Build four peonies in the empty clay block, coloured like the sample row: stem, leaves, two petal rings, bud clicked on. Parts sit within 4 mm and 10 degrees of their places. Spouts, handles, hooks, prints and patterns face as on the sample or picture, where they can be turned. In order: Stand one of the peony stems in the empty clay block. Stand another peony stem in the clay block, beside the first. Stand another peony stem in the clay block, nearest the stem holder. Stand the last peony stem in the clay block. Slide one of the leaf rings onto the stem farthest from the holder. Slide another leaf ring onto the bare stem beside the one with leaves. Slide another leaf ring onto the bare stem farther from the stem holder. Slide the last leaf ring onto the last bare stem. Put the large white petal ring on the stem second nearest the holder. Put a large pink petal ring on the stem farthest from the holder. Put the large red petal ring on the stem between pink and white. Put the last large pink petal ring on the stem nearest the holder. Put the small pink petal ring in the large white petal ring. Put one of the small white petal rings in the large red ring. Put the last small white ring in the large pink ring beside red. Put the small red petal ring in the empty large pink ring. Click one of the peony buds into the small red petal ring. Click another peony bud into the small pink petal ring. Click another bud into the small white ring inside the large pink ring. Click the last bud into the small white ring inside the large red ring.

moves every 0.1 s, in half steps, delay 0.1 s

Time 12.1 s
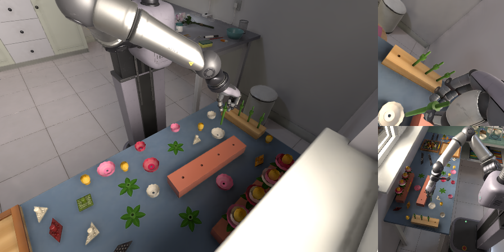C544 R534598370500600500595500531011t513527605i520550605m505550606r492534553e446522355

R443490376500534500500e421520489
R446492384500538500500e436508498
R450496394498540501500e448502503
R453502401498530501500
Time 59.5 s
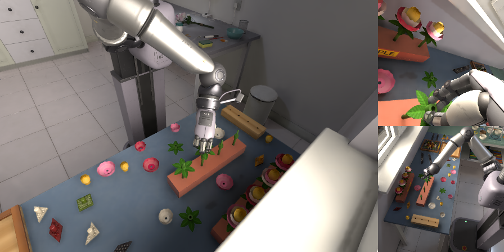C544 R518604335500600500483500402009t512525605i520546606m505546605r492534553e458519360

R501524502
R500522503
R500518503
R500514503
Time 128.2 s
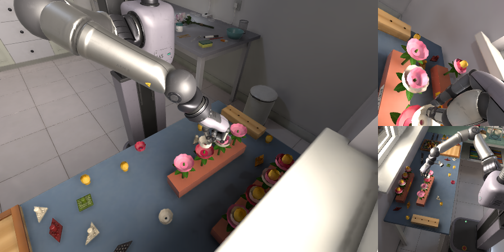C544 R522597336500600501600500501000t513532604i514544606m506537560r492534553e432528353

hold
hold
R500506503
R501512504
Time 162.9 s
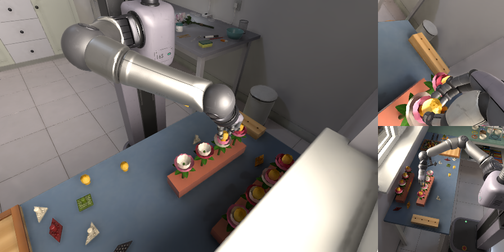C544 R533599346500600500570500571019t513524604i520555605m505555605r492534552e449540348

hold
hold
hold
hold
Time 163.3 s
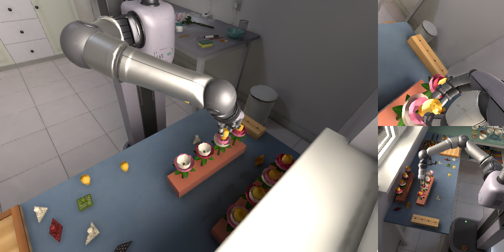C544 R533597347500600500570500571019t513523604i520555605m505555605r492535551e449540349

hold
R500506503t500508498i499497499m500496499
R500514503t501513496i499494499m500494498r500500499
R498518501t501515496m500493498r500501498
R498518501i499494499
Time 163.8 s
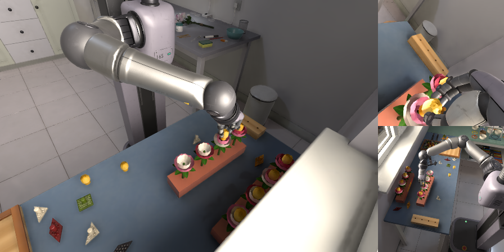C544 R533599347500600500570500571018t512525604i520554605m505555605r492535550e449540348

R500520503i499493498r500501498
R500522503t501513496r500501498
R500522503
R500524503
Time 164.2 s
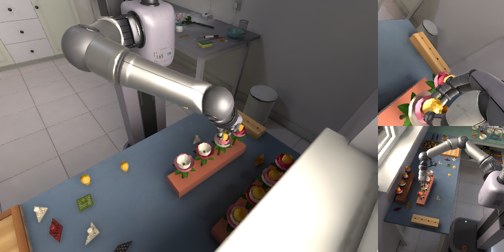C544 R533601347501600500570499571017t512525604i520554605m505555605r492536547e449542348

R500524500
R500522500
R500512500
R500502500
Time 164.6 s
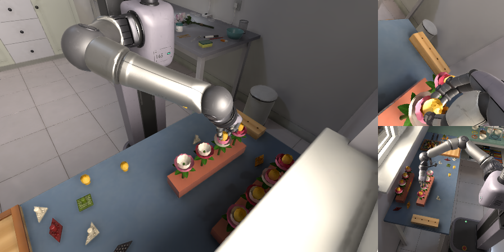C544 R533601347501600500570499571017t512525604i520554605m505554605r492536547e449542348

R500494500
R500488500500500500500
R500488500
hold
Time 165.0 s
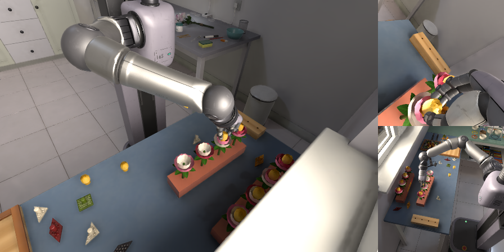C544 R533600347500600500570500571017t512525604i520554605m505555605r492536547e449541348

hold
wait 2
R500502503t501507498i499497499m500496498
R501506504t500499500i500499500m500499500
R500508503t500498500i500502500m500502500
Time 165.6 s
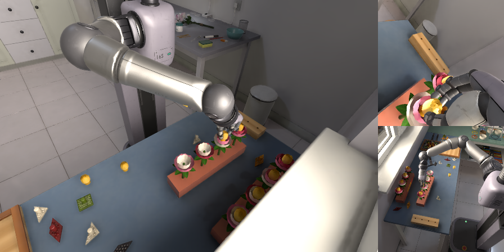C544 R533600347500600500570500571018t512524604i520554605m505555605r492536547e449541348

Rt500498500i500503500m500503500
R501498502t500497500i500504500m500504500
Rt500494500i500507500m500508500r500499502
Ri500506500m500506500r500498505
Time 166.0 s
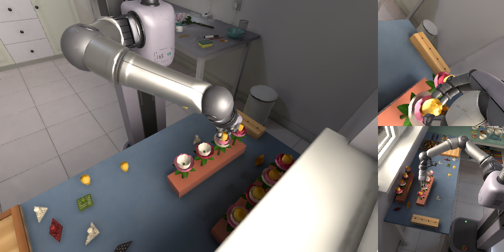C544 R532601347500600500570500571023t512522604i520557605m505558605r492536547e449541348

Rt501495500r500498506
Ri500502500r500499505
Rr500499504
hold
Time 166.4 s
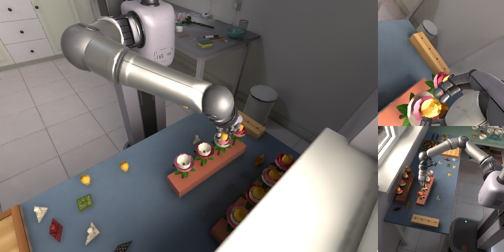C544 R533601347500600500570500571035t512516604i520563605m505563605r492534553e449541348

hold
Rt500504500i500496500m500496500
R500498503m500495500
Ri500496500m500495500
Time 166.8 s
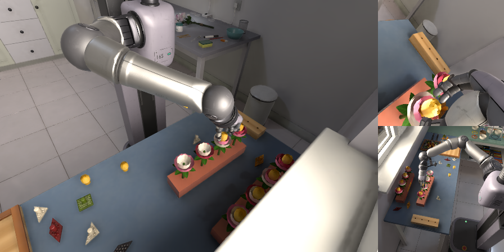C544 R533601347500600500570500571032t513517604i520561605m505562605r492534555e449541348

Rt500504500i500496500m500495500
Ri500496500m500495500
Rt500503500i500496500m500495500
Rt500503500i500496500m500495500
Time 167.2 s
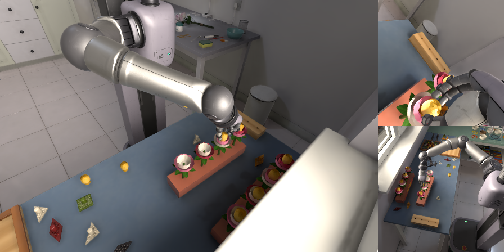C544 R533600347500600500570500571022t513521604i520556605m505555605r492534555e449541348

Rt500503500i500496500m500495500
Rt500499500i500496500m500500499
Ri499495500m500501499
Rt500504499i499499500m500497499
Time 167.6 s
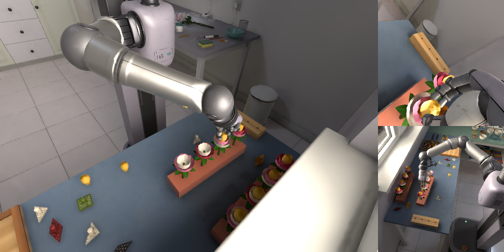C544 R533600347500600500570500571021t513520604i520552605m505554605r492534555e449541348

Rt500507499r500501498
R500498503r500500498
R500492503r500500497
R501486504t500504499r500500498
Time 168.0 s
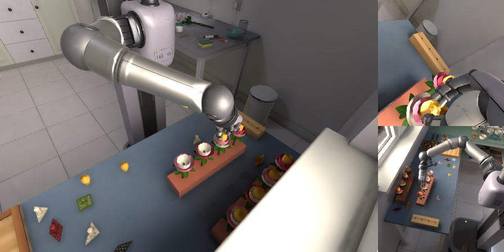C544 R532600347500600500570500571019t513522604i520553606m505553606r492534553e449541348

R503480503i500498499
R503480503
hold
hold
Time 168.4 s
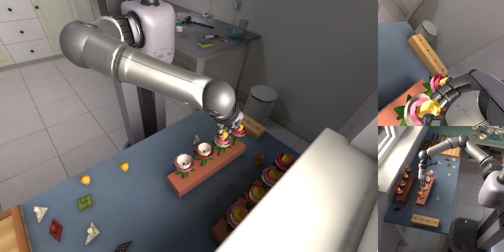C544 R533597347500600500570500571019t513521604i520553605m505553606r492534552e449540349

R500496503
hold
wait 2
R503504503497500497500t501509498i499497499m500494497r500501499
R504510505496500495500t501515496i499494498m500492496r500501498
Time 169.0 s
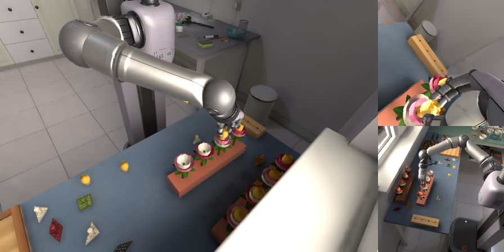C544 R533597347500600500570500571019t513522604i520553605m505553606r492534552e449539349

R504516505t502519495i499492498m499490496
R501516504m499490496r500500498
R501520504t502519494r500500498
R500524503i498491497m500489495
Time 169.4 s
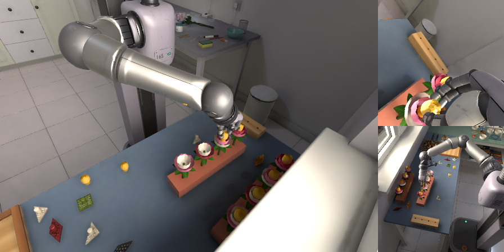C544 R533600347502600499570499571017t513523604i520552605m505552605r492535549e448540348

R501524502r500501498
R500526503
R500526500i499492497
R500524500m500491496
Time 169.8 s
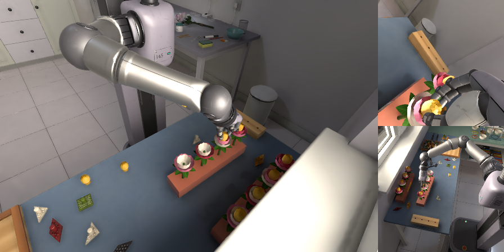C544 R533601347504600498570499571016t513523604i520551605m505551604r492536547e449541348

R500512500
R500498500
R500492500
R500486500
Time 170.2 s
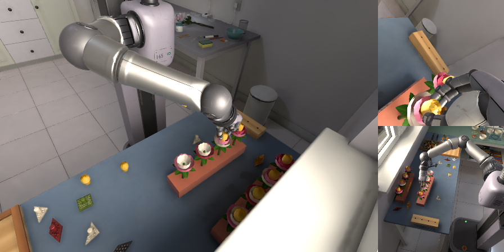C544 R533601347503600498570499571017t513523604i520552605m505552605r492536547e448541348

hold
hold
hold
hold
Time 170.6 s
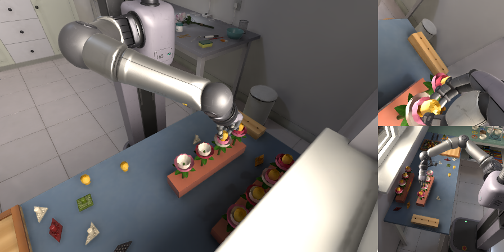C544 R533599347502600499570499571017t513523604i520552605m505552605r492536547e448540348

hold
R503502503t501510498i499496499m500495498
R503506503t500501500i500499500m500499500
Rt500499500i500501500m500502500
Rt500498500i500503500m500503500
Rt500497500i500504500m500504500
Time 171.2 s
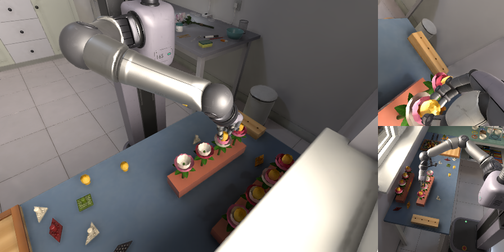C544 R533600347502600499570499571020t513521604i520553605m505553605r492536547e449540348

R500494503m500503500
R498480501i500503500m500504500r500499502e494500499
R498468501t500500499i500503500m500503500r500499504
R498472501t500501500r500499504
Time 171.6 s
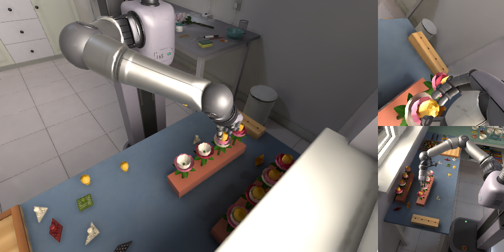C544 R533599347502600499570499571027t513518604i520557605m505558605r492535548e448540348

R498484501r500499505
Ri500501500m500501500r500499504
Rr500499503
Rr500500502
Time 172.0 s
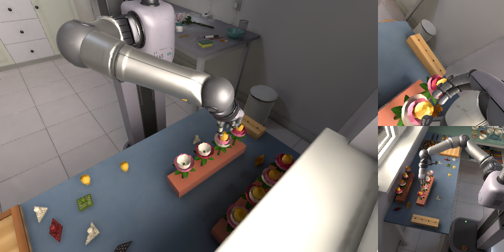C544 R533596347502600499570499571027t513519604i520559605m506559605r492534553e448540348

hold
Rt500505500i500496500m500495500
hold
Ri499496500m500495500
Rt500504500i499496500m500495500
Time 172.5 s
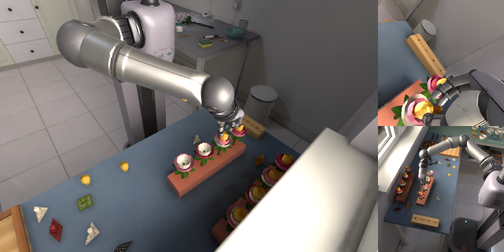C544 R533596347502600499570499571019t513524604i520556605m506555605r492534555e448539348

Rt500504500i500496500m500495500
Rt500504500i500496500m500495500
Rt500504500i500496500m500495500
Rt500504500i500496500m500495500
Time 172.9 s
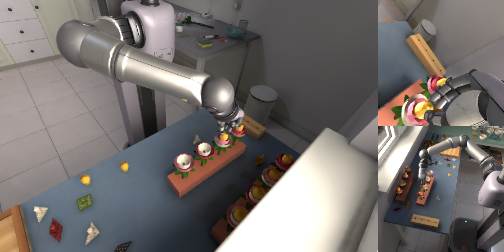C544 R533596347502600499570499571011t513527604i520552605m506550605r492534555e448539348

Rt500504500i500496500m500495500
Rt499504500i500495500m500495500
Rt499504500i500495500m500495500
Rt500505500i500495500m500497500
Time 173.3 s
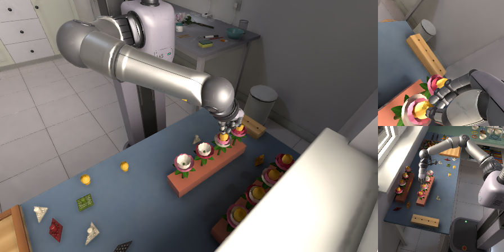C544 R533596347502600499570499571001t513532605i520547605m506544605r492534555e448540348

Rt500503500i500497500
Rt501505498i499497499m499497498r500500499
Rt501510496i499495498m499495497r500500497
Rt501507498i499497499m499496498
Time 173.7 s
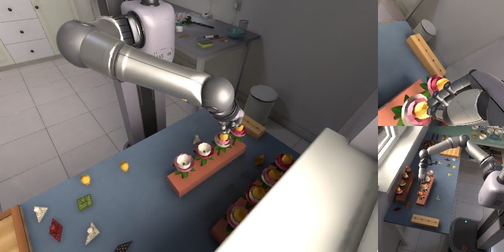C544 R533596347502600499570499571000t513535604i520542605m505542605r492534554e448540348

Rt500504499i500499499m500498499
Rr500500498
hold
Ri499498500
R500500503
